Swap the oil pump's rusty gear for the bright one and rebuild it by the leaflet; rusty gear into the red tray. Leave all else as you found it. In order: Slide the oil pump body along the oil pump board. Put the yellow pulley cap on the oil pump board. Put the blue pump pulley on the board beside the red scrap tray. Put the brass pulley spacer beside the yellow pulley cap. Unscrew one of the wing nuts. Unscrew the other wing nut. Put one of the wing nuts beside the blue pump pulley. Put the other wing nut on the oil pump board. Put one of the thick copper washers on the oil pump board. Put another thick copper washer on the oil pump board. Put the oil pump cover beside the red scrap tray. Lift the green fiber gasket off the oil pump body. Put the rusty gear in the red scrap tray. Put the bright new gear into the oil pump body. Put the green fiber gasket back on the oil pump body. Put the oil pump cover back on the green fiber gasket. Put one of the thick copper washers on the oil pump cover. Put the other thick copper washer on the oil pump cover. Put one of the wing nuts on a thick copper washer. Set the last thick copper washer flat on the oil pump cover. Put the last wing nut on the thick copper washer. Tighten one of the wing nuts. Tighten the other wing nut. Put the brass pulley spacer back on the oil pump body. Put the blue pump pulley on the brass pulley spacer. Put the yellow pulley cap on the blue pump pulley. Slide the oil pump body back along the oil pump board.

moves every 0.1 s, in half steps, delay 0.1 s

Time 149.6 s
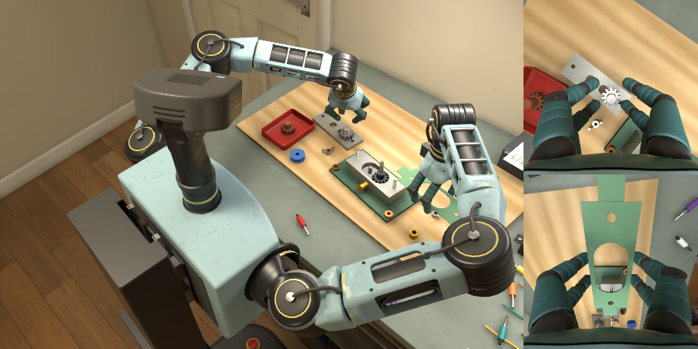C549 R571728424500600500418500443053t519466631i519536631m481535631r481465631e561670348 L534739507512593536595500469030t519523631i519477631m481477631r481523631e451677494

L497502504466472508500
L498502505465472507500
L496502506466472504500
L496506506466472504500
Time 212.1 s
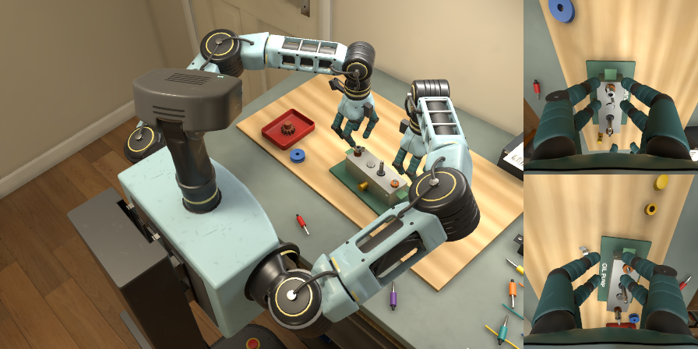C549 R568733449500600500427499431025t519479631i519521631m481521631r481479631e554670374 L534730477500600500582500558026t519521631i519478631m481478631r481522631e458673488

R559560544502468499500t500502500i500498500m500498500r500502500
R540556529501478497500t500504499i500495499m500495499r500506499
R522544516503488496500t500498501i500503502m500503502r500496502
R507526505503494496500
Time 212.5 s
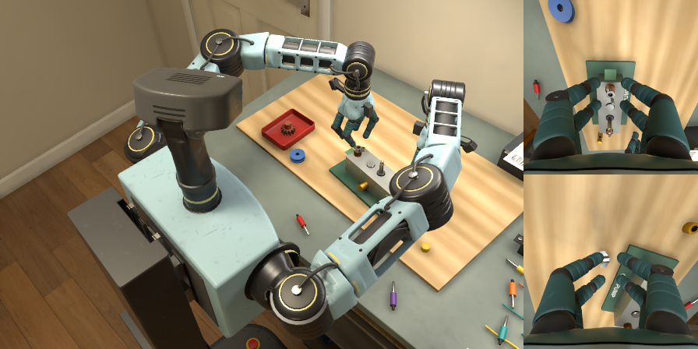C549 R578742457499600499442499419016t519483630i519516630m481516630r481484630e549681386 L534730477500600500582500558026t519521631i519478631m481478631r481522631e458673488

Rt500497501m500504501r500496501
R498504496
hold
hold
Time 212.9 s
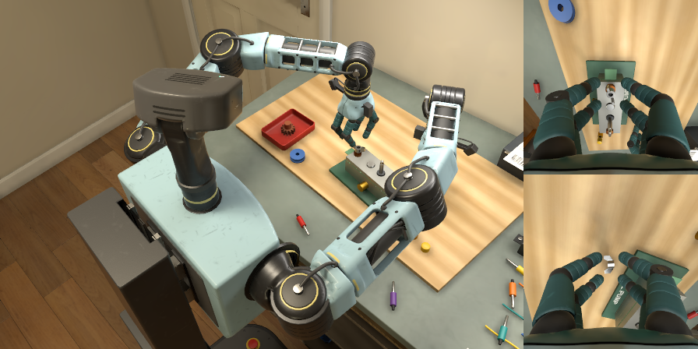C549 R579746458500600500444500417021t519481631i519518631m481519631r481481631e548684387 L534730477500600500582500558026t519521631i519478631m481478631r481522631e458673488

hold
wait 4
R501514493500498500500
R503530492
R503544492498496501500
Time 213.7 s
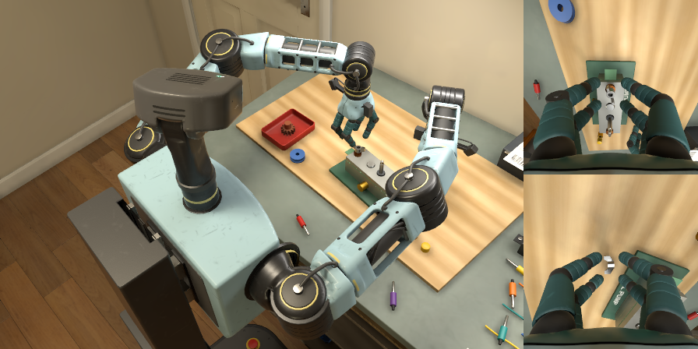C549 R579746458500600500444500417021t519481631i519518631m481519631r481481631e548684387 L534730477500600500582500558026t519521631i519478631m481478631r481522631e458673488

R504548494
R500544496
R500534496
R498522496
